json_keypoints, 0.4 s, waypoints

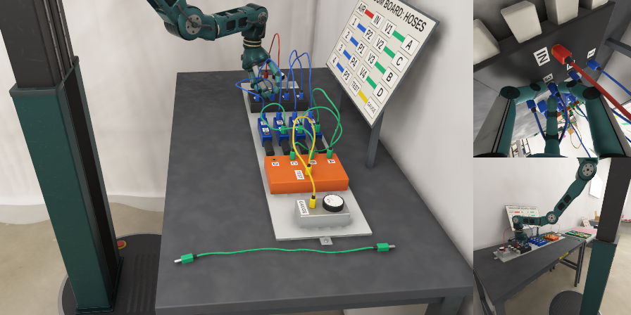R 494 190 69, 35 -51 -79, 55 -57 61, 22, tips 0 -19 152, 17 10 152, -17 10 152. Base. Camera 287 -1088 647, 7 84 -54, 100 -8 0
{"arm": {"points": [452.0, 250.6, 163.6, 482.6, 202.1, 56.1, 505.7, 177.9, 81.8], "thumb": [0.0, -19.2, 152.3], "index": [16.9, 9.7, 152.5], "middle": [-16.9, 9.7, 152.4]}, "base": [0.0, 0.0, 0.000]}

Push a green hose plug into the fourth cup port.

{"arm": {"points": [438.7, 267.1, 197.2, 468.1, 219.6, 88.6, 493.1, 193.4, 116.4], "thumb": [0.0, -20.7, 152.6], "index": [17.9, 10.7, 152.5], "middle": [-18.9, 10.7, 152.4]}}
